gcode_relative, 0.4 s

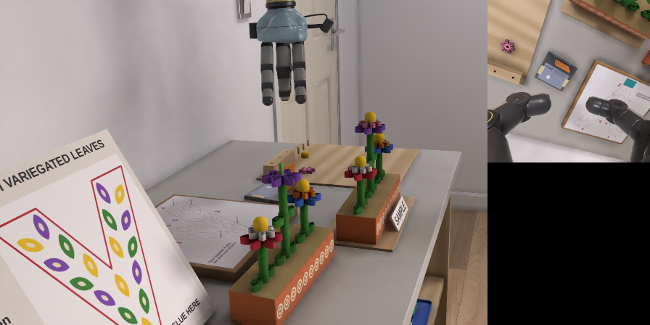R 637 308 223, -2 6 -100, -39 92 6, 43, tips 0 -34 158, 30 124 157, 0 32 160, -30 125 157. Camera 167 1375 442, 46 -84 -29, -89 -46 -7

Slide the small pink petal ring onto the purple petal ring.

G91 G1 X16.1 Y-91.9 Z-17.8 A-0.1 B0.2 C-15.4 S42.9
